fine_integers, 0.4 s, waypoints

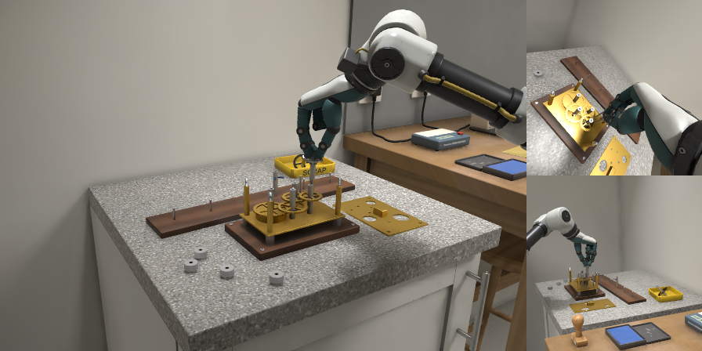R 489 -411 1009, 9 -2 -100, 98 -19 9, 0, tips 15 39 124, 24 54 125, 6 52 125, -10 42 58, -22 41 53. Base. Camera 200 306 1227, 45 -83 -32, -88 -48 0
48862,-41142,100919,23669,19534,920,0,1453,3947,12396,2439,5412,12545,569,5248,12505,-1007,4179,5782,-2154,4057,5258,0,0,0

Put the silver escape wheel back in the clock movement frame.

48944,-41161,99863,23662,19537,935,0,1607,4628,12193,2291,4890,12359,560,5117,12391,-1044,4116,5831,-2116,4056,5246,-15,6,-3
